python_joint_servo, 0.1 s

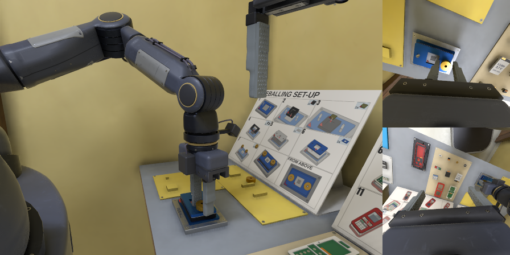R joints 8 -4 -2 110 -21 71 -4, 336 -335 1078, 0 0 -100, 0 100 0, 110. L joints -15 71 37 88 -63 62 -108, 409 -111 843, 0 0 -100, -19 -98 0, 32. Torso joints 534. Base. Camera 125 -402 1078, 65 74 -18, 75 -67 -2
right.servo_j([0.142, -0.061, -0.038, 1.920, -0.367, 1.239, -0.066])
right.gripper.move(0.110)
left.servo_j([-0.259, 1.244, 0.649, 1.543, -1.108, 1.076, -1.894])
left.gripper.move(0.032)
torso.move(0.534)
base.move(0.000, 0.000, 0.000)

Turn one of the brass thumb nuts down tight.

left.servo_j([-0.306, 1.214, 0.572, 1.537, -1.031, 1.030, -1.444])
